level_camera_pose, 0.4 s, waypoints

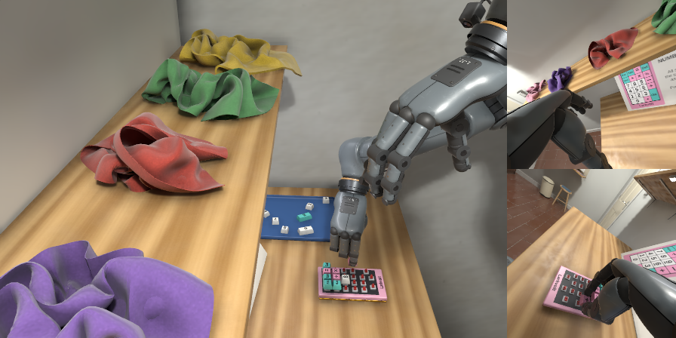R 191 655 825, -1 100 1, -37 1 -93, 3, tips 17 32 124, 25 58 125, 6 44 72, -13 40 64. L 181 262 482, 0 100 0, 95 0 32, 96, tips 17 13 122, 29 -106 123, 6 -107 125, -18 -107 121. Camera 715, -1 47 88, 100 3 0
R548664456499600501463501407003t500500500i500500500m500500500r500500500 L545566370500600500595500532096t500500500i500500500m500500500r500500500

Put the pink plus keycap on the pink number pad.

R548665456500600500464500407000t501502500i499498500 L545566371500600500595500532096
